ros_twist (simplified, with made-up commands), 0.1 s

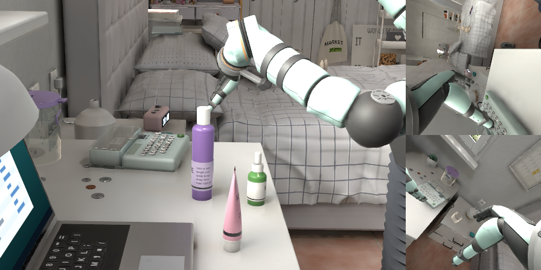R 544 2 1065, 0 0 -100, 100 0 0, 81, tips 13 -10 103, 18 89 104, 3 90 105. L 640 234 855, 51 -3 -86, 2 100 -2, 81, tips 12 8 104, 18 -86 105, 3 -86 105. Camera 424 1432 1166, 19 -94 -30, -98 -20 2

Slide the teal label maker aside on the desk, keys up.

finished: true
